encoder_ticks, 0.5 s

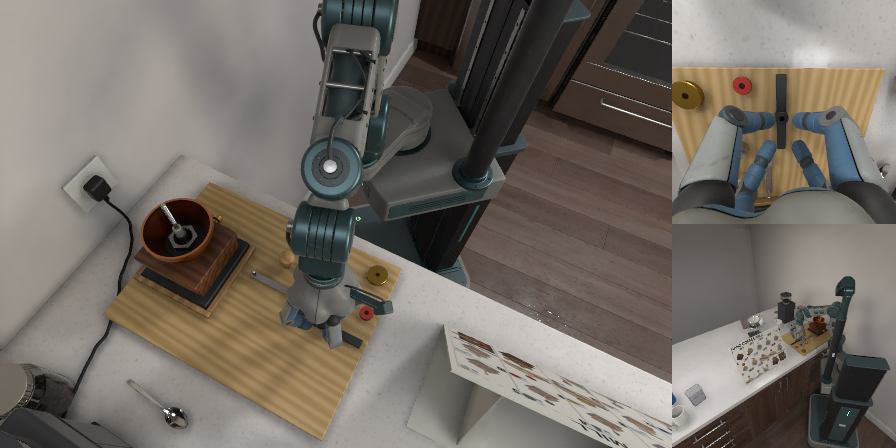R joints -36 -30 5 115 1 54 61, 338 417 974, 5 9 -100, 100 7 5, 39, tips 0 -29 158, 28 0 158, 0 29 158, -28 0 157. Torso joints 581. Base. Camera 377 648 1699, -13 -49 -87, -97 24 1
1637,1707,2108,3362,2055,2659,2744,39,0,-29,158,28,0,158,0,29,158,-28,0,157,581,0,0,2048

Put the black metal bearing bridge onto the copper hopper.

1612,1725,2175,3300,2049,2716,2755,39,0,-29,158,29,0,158,0,29,158,-29,0,158,581,0,0,2048
